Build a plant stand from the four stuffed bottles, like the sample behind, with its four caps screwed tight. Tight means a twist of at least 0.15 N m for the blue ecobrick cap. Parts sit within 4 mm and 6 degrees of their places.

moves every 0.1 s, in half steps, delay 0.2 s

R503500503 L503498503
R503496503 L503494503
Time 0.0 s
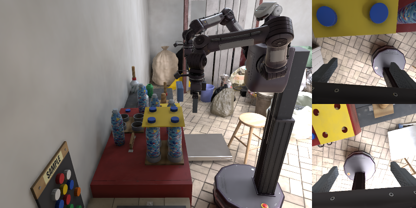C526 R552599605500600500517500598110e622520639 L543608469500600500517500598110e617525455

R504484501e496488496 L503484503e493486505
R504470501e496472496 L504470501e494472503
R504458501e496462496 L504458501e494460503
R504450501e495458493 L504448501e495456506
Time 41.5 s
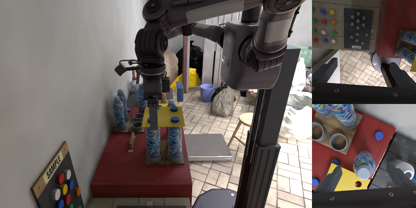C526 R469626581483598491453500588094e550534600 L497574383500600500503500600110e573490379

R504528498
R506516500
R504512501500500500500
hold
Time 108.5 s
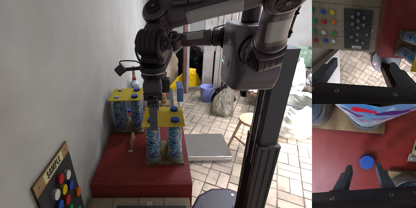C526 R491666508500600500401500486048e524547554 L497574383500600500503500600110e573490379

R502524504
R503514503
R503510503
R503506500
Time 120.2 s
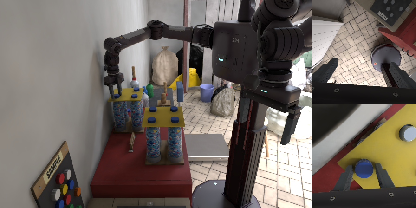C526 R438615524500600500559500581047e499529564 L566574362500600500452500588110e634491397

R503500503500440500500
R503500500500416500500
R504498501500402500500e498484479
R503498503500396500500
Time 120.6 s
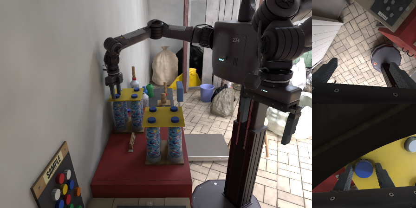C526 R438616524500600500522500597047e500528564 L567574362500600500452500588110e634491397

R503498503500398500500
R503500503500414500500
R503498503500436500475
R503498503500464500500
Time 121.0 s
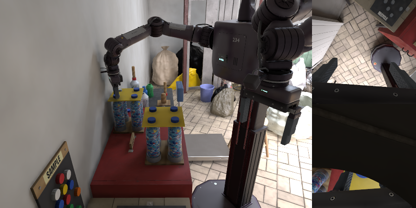C526 R438616524500600500451500587047e500525563 L567574362500600500452500588110e634490397

hold
hold
hold
hold
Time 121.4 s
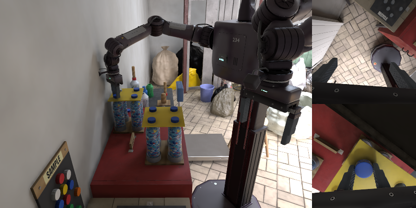C526 R438615524500600500438500579036e500524562 L566574362500600500452500588110e634490397

R504500501
R504506501
R503514503500504500500
R503514503500518500500
R503516503500538500500
R503516503500560500500
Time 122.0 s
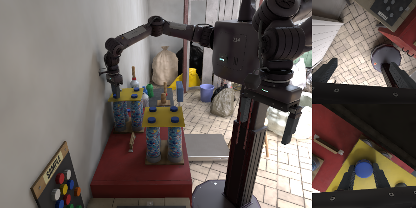C526 R438615524500600500443500582036e500525562 L567574362500600500452499588110e634490397

R503516503500578500500
R502516504499586499500e496520496
R502516504499588499500e495518493
R503516503500586500500
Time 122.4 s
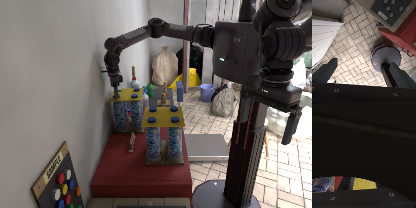C526 R438616524500600500493500600036e500527563 L567574362500600500452500588110e633491397

R503516503500584500500
R502516504500568500500
R502516504499548499500
R504516504499526499500
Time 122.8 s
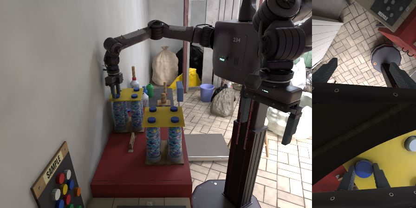C526 R438616524500600500550500587036e499530563 L567574362500600500452499588110e633491397

hold
hold
R503508503
R503500503501500499511
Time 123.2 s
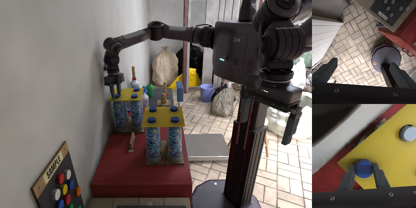C526 R438616524500600500559500581036e499531564 L567574362500600500452500588110e633491397

R503498503
hold
hold
R506498503499496501500
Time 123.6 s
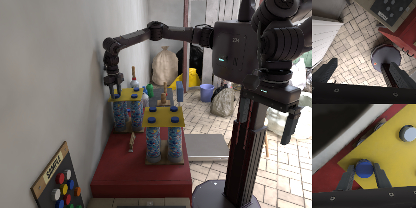C526 R438616524500600501559499581047e499531564 L566574362500600500452500588110e634491397

R506498503499470501500
R503498503500440500500e499488486
R501498501500416500500
R501500501500402500500
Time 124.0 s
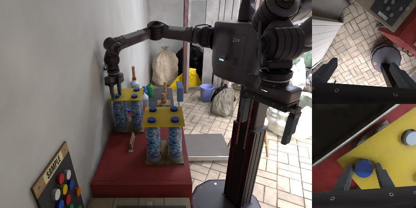C526 R438615524500600500539500592047e499529564 L567573362500600500452500588110e634490397

R504500501501396499500
R504498501500398500500e499484480
R503498503500414500500
R503498503500436500475
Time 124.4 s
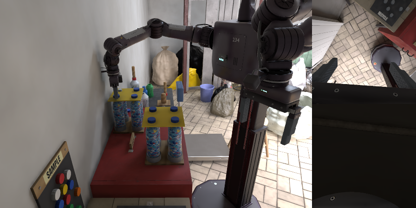C526 R438616524500600500465500594047e500526563 L566574362500600500452500588110e634490397

R504500501500464500500
R503500503
hold
hold
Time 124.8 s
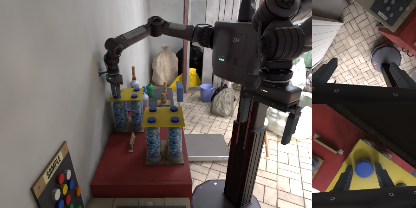C526 R438616524500600500438500578042e500524562 L567574362500600500452500588110e634490397

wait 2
R504506501
R504514501500504500500
R503514503500518500500
R503514503500538500500
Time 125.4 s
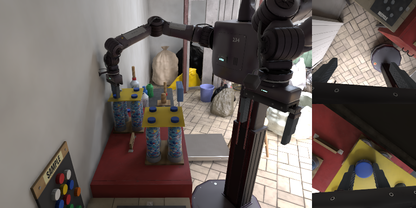C526 R438616524500600500439500579036e500525562 L567574362500600500452500588110e634490397

R503516503499560499500
R502516504499578499500e497516497
R502516504500586500500
R503516503500586500500
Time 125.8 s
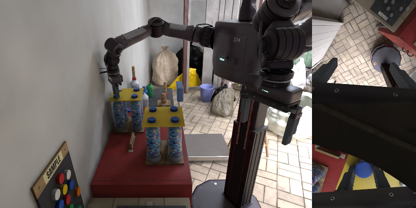C526 R438616524500600500477500597036e500527562 L567574362500600500452499588110e633490397

R503516503500588500500
R502516504500584500500
R502516504500568500500
R502516504500548500500
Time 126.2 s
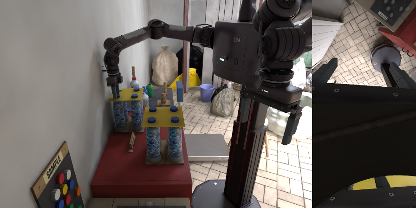C526 R438616524500600500540500592036e499530563 L567574362500600500452499588110e633491397

R503516506500526500500
hold
hold
R503508503
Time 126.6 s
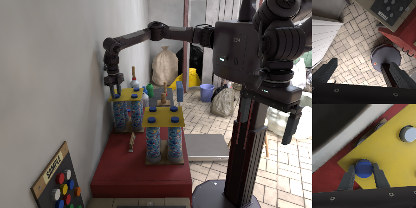C526 R438616524500600500559500581036e499531563 L567574362500600500452499588110e633491397

R503500503500500500512
hold
hold
hold
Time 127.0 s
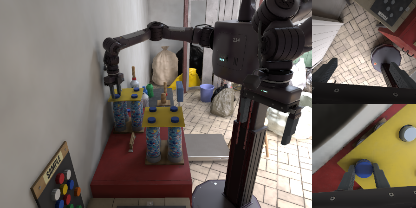C526 R438616524500600500559500581036e499531564 L566574362500600500452500588110e634491397

R504498504
hold
R503498503500496500500
R503500500500470500500e499492486
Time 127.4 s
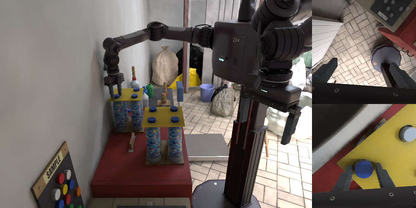C526 R438616524500600500559500581048e499531564 L567574362500600500452500588110e634491397

R503500500500440500500
R501496501500416500500
R503498503500402500500
R504498501499398499500e501482484
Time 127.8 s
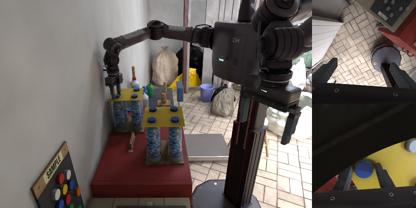C526 R438616524500600501522499598048e499529563 L566574362500600500452500588110e634491397

R503500503500400500500
R503498503500414500500
R503500503500434500474
R503498500500464500500
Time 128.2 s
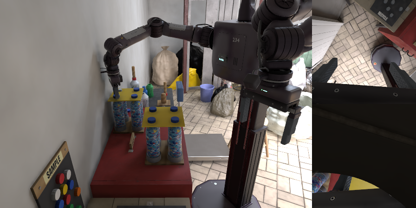C526 R438616525500600500452500588048e500525562 L567574362500600500452500588110e634490397

R504498501500488500500
hold
R503500503
hold
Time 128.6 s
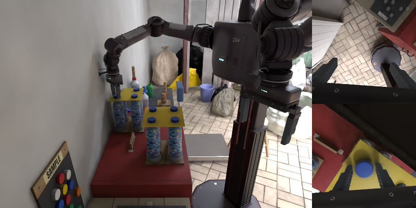C526 R438616524500600500438500578036e500525562 L566574362500600500452500588110e634491397

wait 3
R503508503
R503514503500504500500
R503516503500518500500
R503516503500538500500
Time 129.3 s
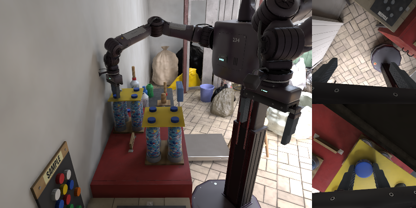C526 R438616524500600500438500579036e500525562 L567574362500600500452500588110e634490397

R502516504500560500500
R502516504500578500500e497518500
R502516504500586500500e497516497
R502516504500588500500
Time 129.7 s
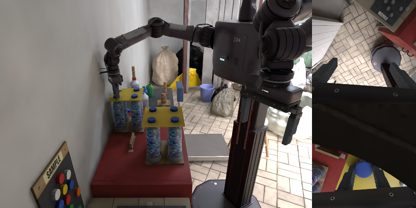C526 R438616524500600500469500595036e499527562 L567574362500600500452499588110e633490397

R502516504500588500500
R502516504500584500500
R502516504500568500500
R502516504500548500500
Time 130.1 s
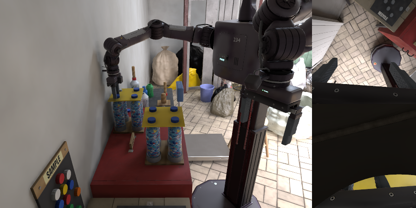C526 R438616524500600500533500594036e499530563 L567574362500600500452499588110e633491397

R502516504500526500500
hold
hold
R502508504
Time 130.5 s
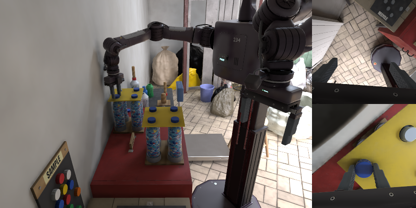C526 R438616524500600500559500581036e499532563 L567574362500600500452499588110e633491397

R503500506500500500512
hold
hold
hold
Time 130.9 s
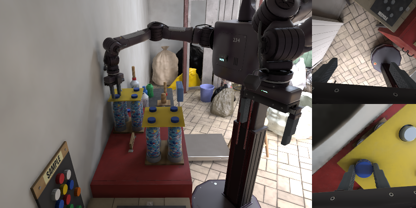C526 R438616524500600500559500581047e499531564 L566574362500600500452500588110e634491397

R504496501500496500500
R504496501500470500500e498494485
R503498500500440500500
R501498501500416500500
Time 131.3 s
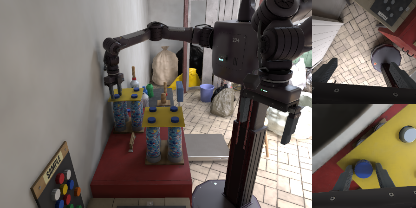C526 R438616524500600500551500586048e499531564 L567574362500600500452500588110e634491397

R503500503500402500500e499484483
R503500503500396500500
R503498503500398500500
R503498503500414500500
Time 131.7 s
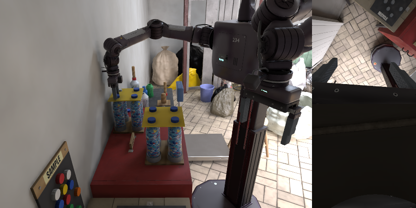C526 R438616524500600500483500599048e500527563 L566574362500600500452500588110e634490397

R504498501500436500474
R504498501500464500500
hold
R501500501
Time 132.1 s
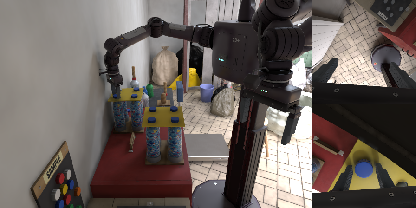C526 R438616524500600501438500579047e500525563 L567574362500600500452500588110e634491397

hold
hold
hold
R501508501
R501514501499504501500
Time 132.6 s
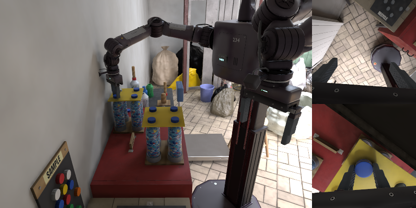C526 R438616524500600501438500578036e500526562 L567574362500600500452500588110e634491397

R503516503499518501500
R503516503500538500500e497510492
R500516503499560499500e497510492
R500516503499578499500e496520496
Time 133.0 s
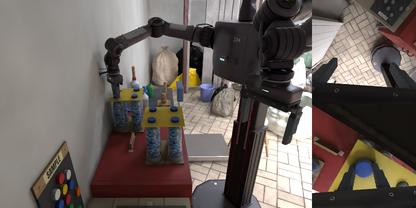C526 R438616524500600500455500589036e500526562 L567574362500600500452499588110e633491397

R503516503500586500500
R503516503500588500500
R502516504499588499500
R502516504500584500500
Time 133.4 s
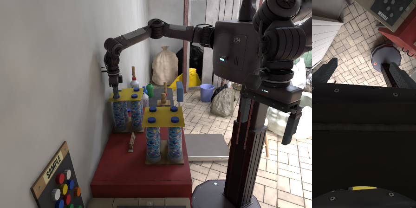C526 R438616524500600500509500600036e499529563 L567574362500600500452499588110e633490397

R502516504500568500500
R502516504500548500500
R502516504500526500500
hold
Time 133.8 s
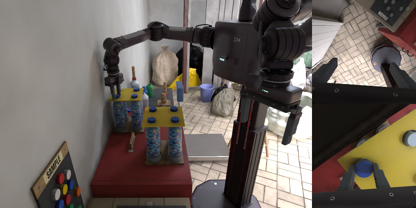C526 R438616524500600500558500582036e499532563 L567574362500600500452499588110e633490397

hold
R503508506
R503502506500500500512e500496497
R502500504e500494494
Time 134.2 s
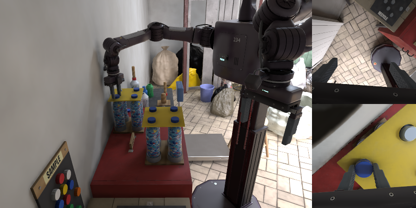C526 R438616524500600500559500581036e499532563 L567574362500600500452499588110e633491397

hold
hold
hold
hold
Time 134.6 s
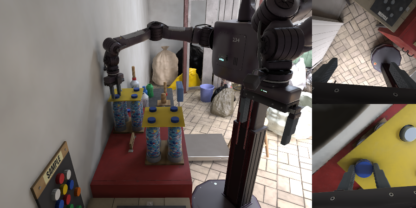C526 R438616524500600500559500581048e499531564 L567574362500600500452500588110e634490397

R503498503500496500500
R503498503500470500500
R504498501500440500500
R504498501500416500500
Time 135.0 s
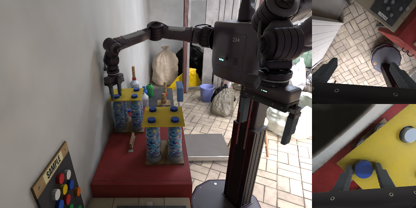C526 R438616524500600500551500586048e499531564 L566574362500600500452500588110e634490397

R504498501500402500500e499486483
R504500501499398499500
R503498503499400499500
R501498501500414500500
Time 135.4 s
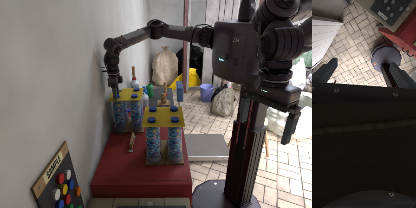C526 R438616524500600500483500599048e500528563 L567574362500600500452500588110e634491397

R501498501500434500474e501488484
R503500503500464500500
hold
hold
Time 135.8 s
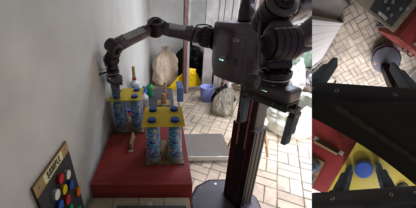C526 R438616524500600500439500579048e500525562 L566574362500600500452500588110e634491397

R504500501500500500500
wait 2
R503506503
R503514503500504500500
R503514503500518500500
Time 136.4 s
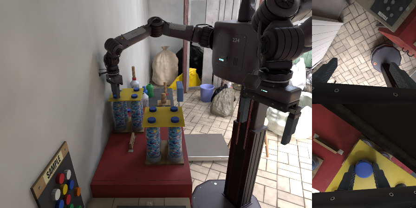C526 R438616524500600500438500579036e500525562 L567574362500600500452500588110e634491397

R503516503500538500500
R503516503500560500500
R502516504500578500500
R502516504499586499500e497520500
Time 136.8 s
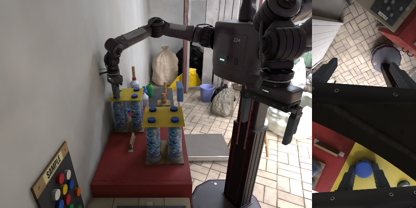C526 R438616524500600501455499589036e499527562 L567574362500600500452499588110e633491397

R502516504500588500500e497518497
R503516503500588500500e497520500
R502516504500584500500e497522500
R503516506500568500500e497518497
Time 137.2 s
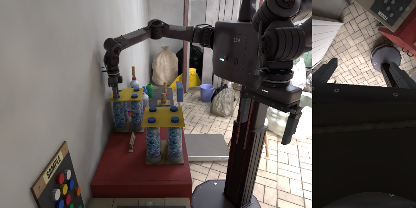C526 R438616524500600500525500597036e499530563 L567574362500600500452499588110e633491397

R503516506500548500500
R503516506500526500500
hold
hold
